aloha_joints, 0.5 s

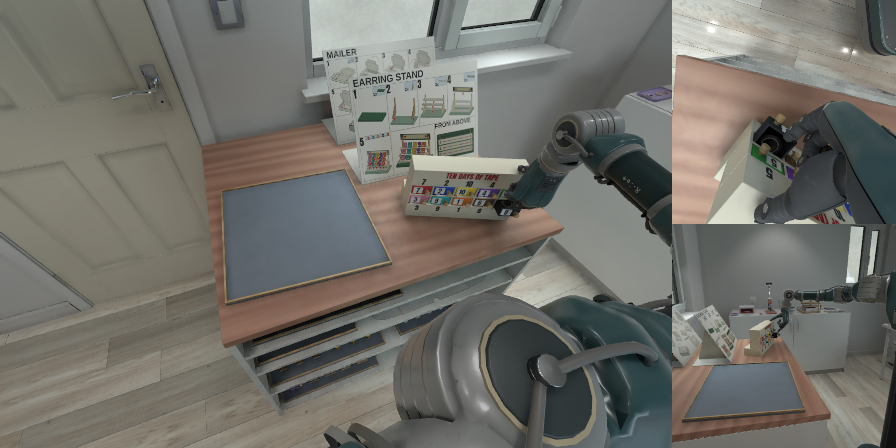R joints 101 132 -97 88 -101 74 11, 112 -758 958, 47 -65 -59, -34 48 -81, 48, tips 14 5 127, 15 93 127, 6 44 75, -10 40 66, -22 39 60. Torso joints 701. Base. Head -50 48. Camera 100 -67 1422, 43 -51 -74, -77 -64 0
[1.769, 2.304, -1.695, 1.529, -1.755, 1.298, 0.188, 0.50, 0.014, 0.005, 0.127, 0.015, 0.093, 0.127, 0.006, 0.044, 0.075, -0.010, 0.040, 0.066, -0.022, 0.039, 0.060, 0.701, 0.000, 0.000, 0.000, -0.872, 0.833]

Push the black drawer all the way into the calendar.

[1.761, 2.300, -1.691, 1.530, -1.752, 1.310, 0.191, 0.55, 0.015, 0.002, 0.125, 0.015, 0.091, 0.126, 0.006, 0.044, 0.074, -0.010, 0.040, 0.066, -0.021, 0.039, 0.059, 0.702, 0.000, 0.000, 0.000, -0.872, 0.833]
